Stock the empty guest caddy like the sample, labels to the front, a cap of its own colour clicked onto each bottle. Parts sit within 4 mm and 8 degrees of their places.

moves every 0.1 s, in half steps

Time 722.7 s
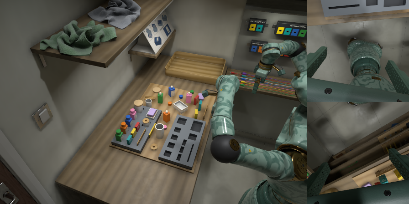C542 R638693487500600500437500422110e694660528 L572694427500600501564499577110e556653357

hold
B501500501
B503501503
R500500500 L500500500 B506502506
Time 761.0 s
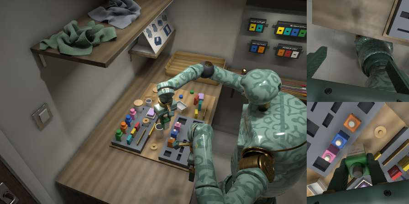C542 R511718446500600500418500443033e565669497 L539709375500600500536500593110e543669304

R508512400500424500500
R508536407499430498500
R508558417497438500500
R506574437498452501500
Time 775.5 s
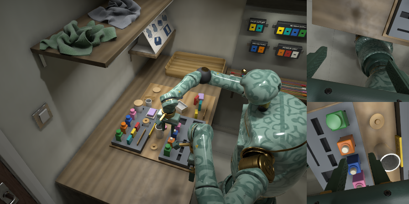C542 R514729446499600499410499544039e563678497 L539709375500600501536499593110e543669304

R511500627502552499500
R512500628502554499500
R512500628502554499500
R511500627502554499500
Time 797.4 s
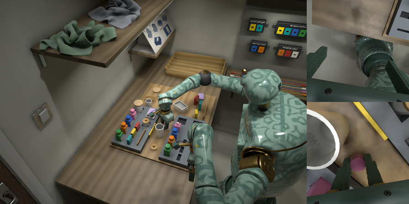C542 R510754475499600499437500578025e570695515 L539709375500600501536500593110e543669304

R532404485
R551402475
R564416468
R564448468
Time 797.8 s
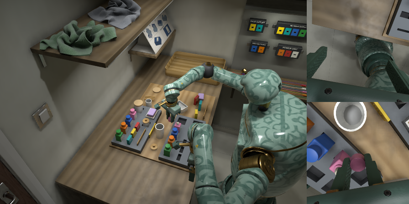C542 R520735470499600500437499577025e574684519 L539709375500600501536500593110e543669304

R558482470
R541504481
R521510491
R508506497
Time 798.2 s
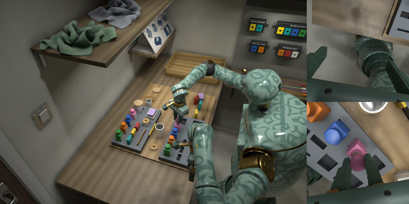C542 R528734465500600500437500577025e575683521 L539709375500600501536500593110e543669304

hold
hold
hold
R502504499
R502508499
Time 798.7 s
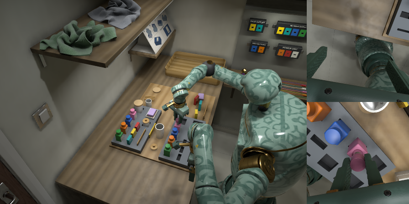C542 R529735465500600500437500577025e575684521 L539709375500600501536500593110e543669304

R502512499
R500514500
R500516500
R502516499
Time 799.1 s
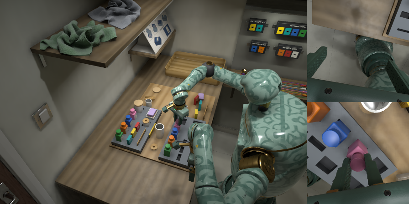C542 R528737465500600500437500577025e575685521 L539709375500600501536500593110e543669304

R503516500
R503514500e500518503
R503518500
R501522502
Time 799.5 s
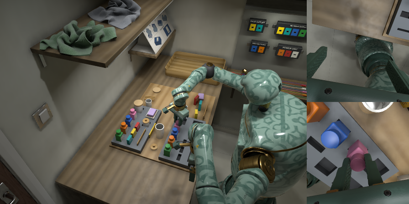C542 R529739465499600500437499577025e575687521 L539709375500600501536500593110e543669304

R501522502
hold
R503510500
R503502500
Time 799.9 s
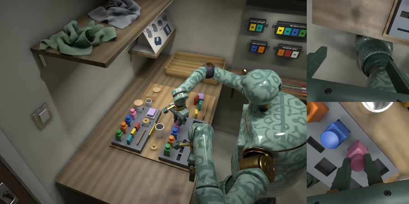C542 R529739465499600500437499577025e575688521 L539709375500600501536500593110e543669304

R503500500
hold
hold
hold
R502500499499500498511
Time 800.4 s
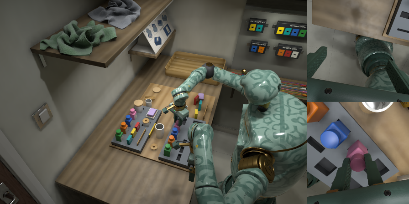C542 R529739465499600500437500577025e575687522 L539709375500600501536500593110e543669304

hold
R500500500500500500500
hold
R501494502
R504476505
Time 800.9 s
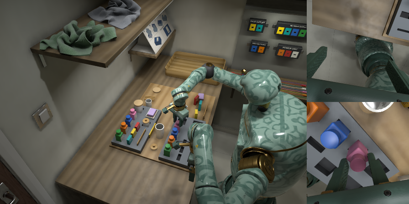C542 R529739465500600499437500577036e575687522 L539709375500600501536500593110e543669304

R509460511501496502500
R524454530501490502500
R544458552500484500500
R559474575499476498500
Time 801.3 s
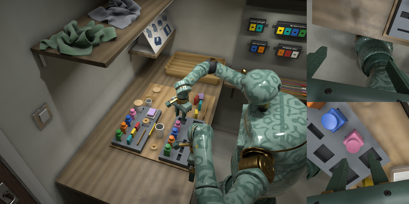C542 R534730471499600500432499573036e581682527 L539709375500600501536499593110e543669304

R572490591500472497500
R580498598502470499500
R581498599502468499497
R582502601500468497500
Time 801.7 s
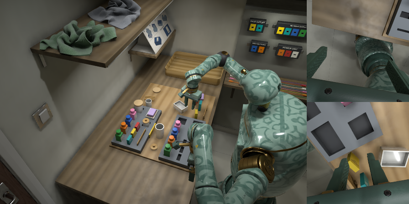C542 R549729492498600500417499556033e602680542 L539709375500600501536499593110e543669304

R581510599500468497500
R576530593500470497500
R568546584500474497500
R551550562502480499500
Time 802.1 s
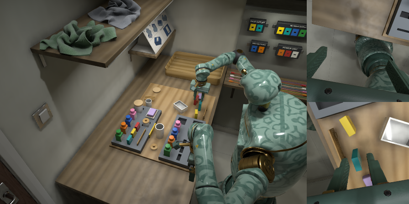C542 R565735511499600499407500537033e627683550 L539709375500600501536499593110e543669304

R534540540502486499500
R518522519
hold
R500500500
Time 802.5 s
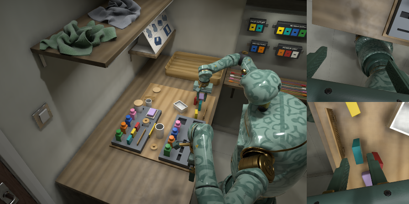C542 R569740517500600500405500531033e634686551 L539709375500600501536500593110e543669304

hold
R500500500
hold
R500508500
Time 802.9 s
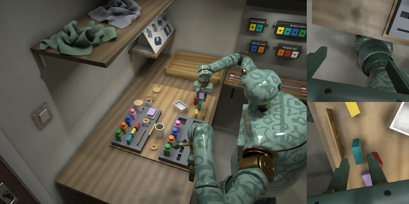C542 R569741517500600500405500531033e633686551 L539709375500600501536500593110e543669304

R502520499
R502532499
R502538499
R502534499
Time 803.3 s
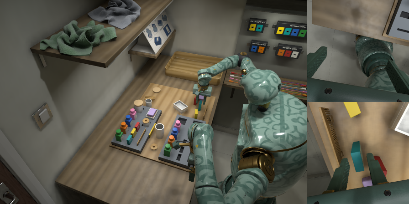C542 R569747517500600500405500531033e633688551 L539709375500600501536500593110e543669304

R502526499
R502516499
R500506500
R501502502500500500480
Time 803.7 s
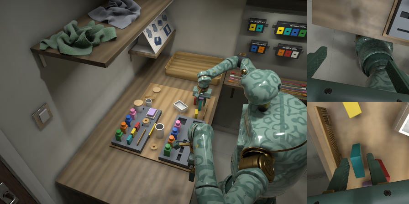C542 R569751517500600500405500531033e633690551 L539709375500600501536500593110e543669304

hold
hold
hold
R499488498
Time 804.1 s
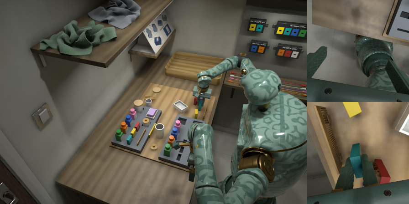C542 R569751517500600500405500531015e633690551 L539709375500600501536500593110e543669304

R499468498
R496442488
R488418469500502500500
R475412446
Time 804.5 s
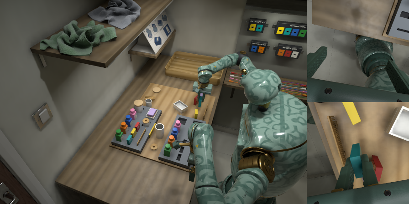C542 R567737512499600500405500532015e631686551 L539709375500600500536500593110e543669304

R466426425
R460452407
R455478395500502500500
R453496389
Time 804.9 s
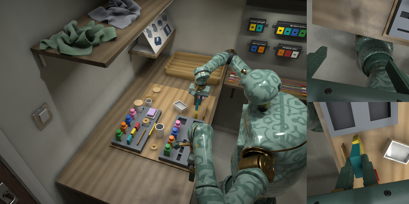C542 R559728492500600501406500533015e611680546 L539709375500600500536500593110e543669304

R455500388
R455500388
R453502389498502501500
R452502388
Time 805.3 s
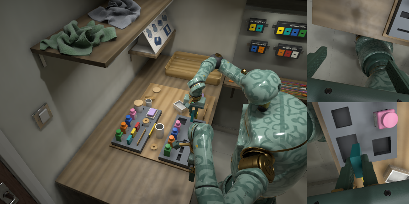C542 R549728468501600501406500534015e587679533 L539709375500600500536500593110e543669304

R452500388
R453500389
R453502389498502501500
R453506389
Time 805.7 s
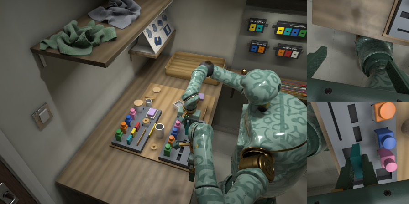C542 R539728444501600501406501535015e570678513 L539709375500600500536500593110e543669304

R452514390
R454530396
R458548405498502504500
R466554425
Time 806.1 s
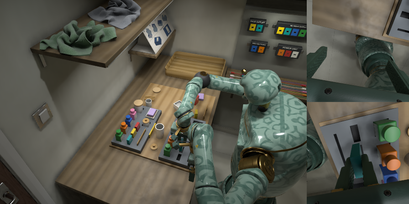C542 R530736423501600501407501536015e560681491 L539709375500600500536500593110e543669304

R478548449
R488532471
R494514489
hold
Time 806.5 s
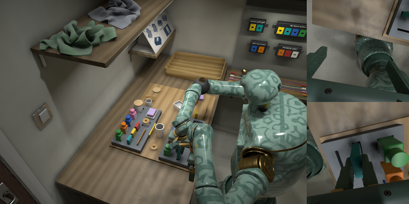C542 R528741417500600500407500536015e559686483 L539709375500600501536500593110e543669304

hold
hold
R500502500
R500506500
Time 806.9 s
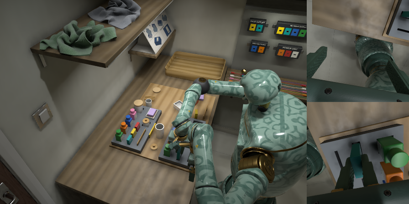C542 R528742417500600500407500536015e559686483 L539709375500600501536500593110e543669304

R500508500
R501510502
R501510502
R500508500
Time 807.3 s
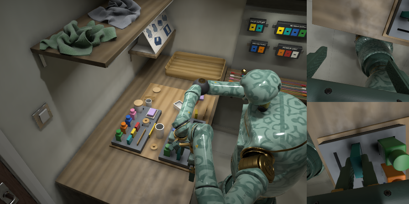C542 R528744418500600500407500536015e559687483 L539709375500600501536500593110e543669304

R500508500
R502510499
R503510500
R503510500
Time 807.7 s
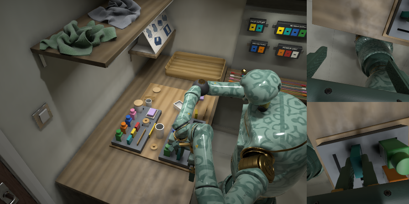C542 R528746418500600500407500536015e559689483 L539709375500600501536500593110e543669304

R500508500
R500508500
R500510500
R500510500
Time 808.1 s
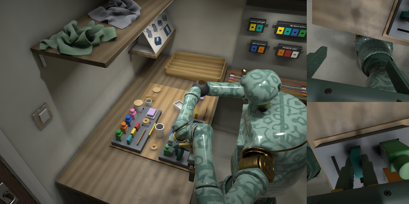C542 R527749418500600500407500536015e559690483 L539709375500600501536500593110e543669304

R502506499
R503502500
R503502500499500498500
hold
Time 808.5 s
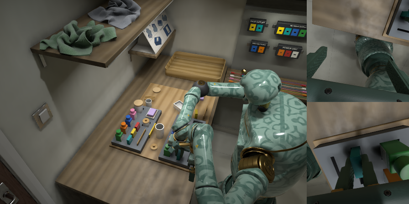C542 R527749418500600500407500536015e559691483 L539709375500600501536500593110e543669304

R500500500500500500500
hold
hold
R503498500
hold
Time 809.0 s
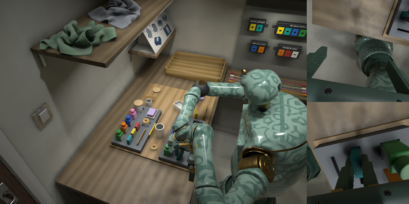C542 R528749418500600500407500536015e559690483 L539709375500600501536500593110e543669304

hold
R500500500500500500511
hold
hold
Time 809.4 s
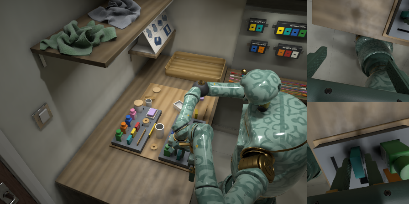C542 R527749418500600500407500536026e559691483 L539709375500600501536500593110e543669304

R503486500
R502466503
R508446519500498500500
R517432540500496500500
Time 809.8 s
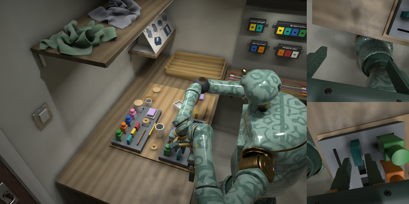C542 R529741420500600500406500535026e559686485 L539709375500600501536499593110e543669304

R528444565500494500500
R537468586500492500503
R544488601502490499500
R546496609502490499500
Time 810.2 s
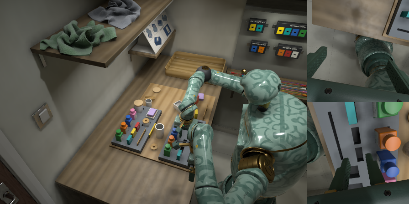C542 R536735439499600500404499529029e565680503 L539709375500600501536499593110e543669304

R548500612500490497500e556506606
R548500612500490497500
R548500612502490499500
R548500612502490499503
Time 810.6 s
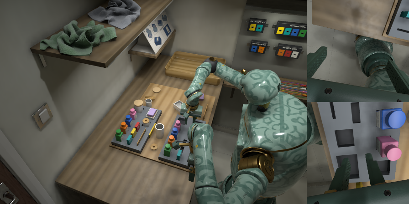C542 R546735463499600500402499522029e578681525 L539709375500600501536499593110e543669304

R550500611502488499500
R550500611500488497504
R547508605500490497500
R542520595502492499500
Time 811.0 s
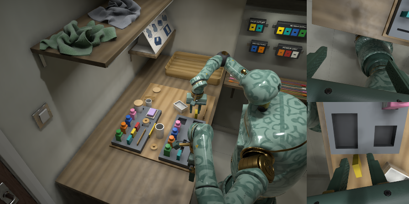C542 R556736486499600499401499514033e599680541 L539709375500600501536499593110e543669304

R532528576503494498500
R522528551502496499500
R512520529502496499500
hold
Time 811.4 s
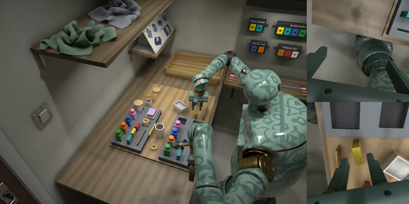C542 R560740495500600500401500511033e611683547 L539709375500600501536500593110e543669304

hold
hold
hold
R502512499
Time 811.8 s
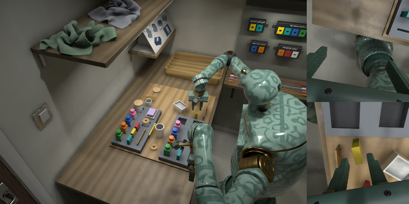C542 R560741496500600500401500511033e611683547 L539709375500600501536500593110e543669304

R502528499498500501500
R502536499
R503536500
R503530500
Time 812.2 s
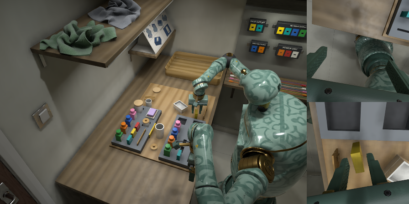C542 R560748495500600500401500511033e611686547 L539709375500600501536500593110e543669304

R502520499
R500510500
R500504500500500500480
hold
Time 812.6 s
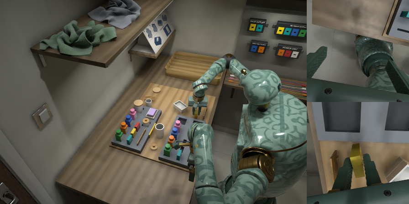C542 R560751495500600500401500511015e611688547 L539709375500600501536500593110e543669304

hold
hold
R502496499
R500478497
R498456494501502502500
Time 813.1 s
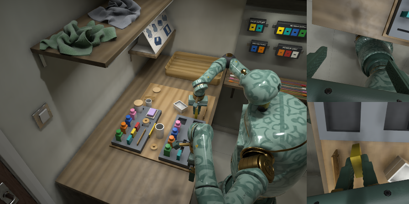C542 R560748495500600500401500511015e610687547 L539709375500600501536500593110e543669304

R489430476501504502500
R480416455500506500500
R470432430500508500500
R461456409500510500500
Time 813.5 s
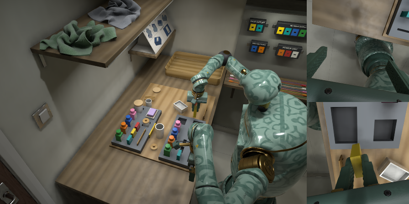C542 R555733484499600500401499516015e602680542 L539709375500600500536500593110e543669304

R455480395500510500500
R455494391500512500500
R455500388500512500500
R454500386498512501500
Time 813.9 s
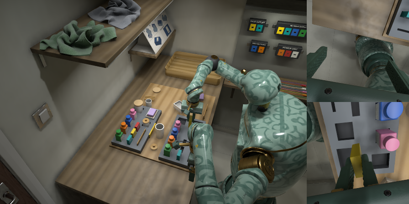C542 R545731460500600501403500524015e580678527 L539709375500600500536500593110e543669304

R454504386498512501500
R453510389498512501500
R457526397498512501500
R463542412498510501500
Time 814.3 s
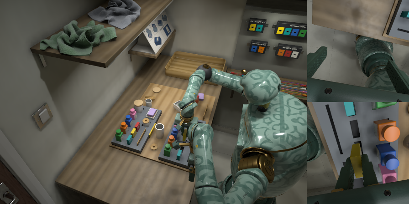C542 R537734440501600501405500532015e566680506 L539709375500600500536500593110e543669304

R472546435498508501500
R482538458
R492522481500502503500
hold
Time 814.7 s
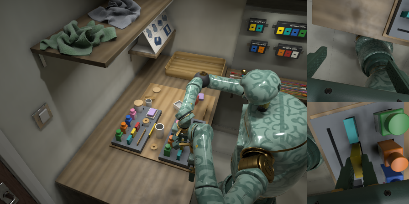C542 R532741429500600500407500536015e561685496 L539709375500600501536500593110e543669304

hold
hold
R498502501
R498504501498500501500
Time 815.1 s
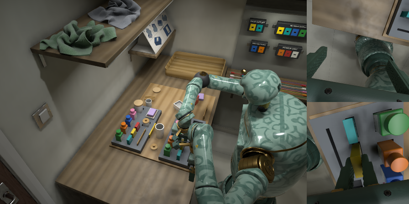C542 R532742430500600500407500536015e561685496 L539709375500600501536500593110e543669304

R500506500
R500508500
R502510499
R503510500
